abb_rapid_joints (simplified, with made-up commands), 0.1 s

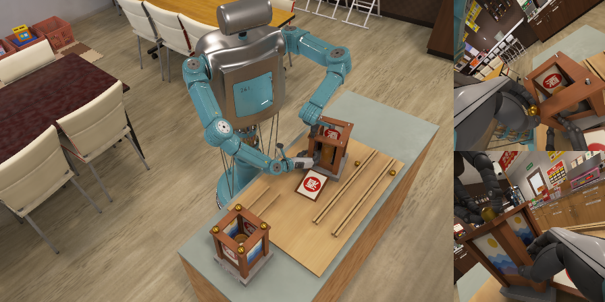R joints 73 9 -120 60 28 34 122, 433 120 932, -56 75 -34, 80 60 -1, 18, tips 16 29 124, 21 62 125, 4 63 125. L joints 101 12 -107 77 114 -111 -158, 429 126 1055, 0 0 -100, 74 -67 0, 22, tips 15 -29 124, 24 -65 125, 7 -65 125. Torso joints 381. Base. Camera 1279 -565 2101, -65 22 -73, 42 90 -10
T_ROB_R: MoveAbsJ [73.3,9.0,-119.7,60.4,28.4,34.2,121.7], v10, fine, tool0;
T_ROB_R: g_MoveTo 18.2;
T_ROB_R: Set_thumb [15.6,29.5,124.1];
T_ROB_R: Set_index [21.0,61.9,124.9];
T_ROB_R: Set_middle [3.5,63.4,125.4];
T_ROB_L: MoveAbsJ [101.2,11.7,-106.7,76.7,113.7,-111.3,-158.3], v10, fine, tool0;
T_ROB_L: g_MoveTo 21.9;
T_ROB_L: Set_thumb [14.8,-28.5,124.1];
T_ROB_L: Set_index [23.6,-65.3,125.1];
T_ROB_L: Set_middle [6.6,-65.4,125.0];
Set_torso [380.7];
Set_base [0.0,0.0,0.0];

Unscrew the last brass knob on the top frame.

T_ROB_R: MoveAbsJ [73.0,8.8,-119.8,60.0,28.4,34.4,121.7], v20, fine, tool0;
T_ROB_R: g_MoveTo 3.3;
T_ROB_R: Set_thumb [18.1,48.5,118.1];
T_ROB_R: Set_index [20.0,48.1,120.2];
T_ROB_R: Set_middle [3.9,55.6,122.4];
T_ROB_L: MoveAbsJ [100.4,12.9,-106.5,73.6,118.4,-109.6,-149.7], v150, fine, tool0;
T_ROB_L: g_MoveTo 17.1;
T_ROB_L: Set_thumb [15.8,-34.5,122.1];
T_ROB_L: Set_index [23.6,-63.3,124.1];
T_ROB_L: Set_middle [6.6,-63.4,124.0];
Set_torso [382.5];
Set_base [0.1,-0.1,0.0];
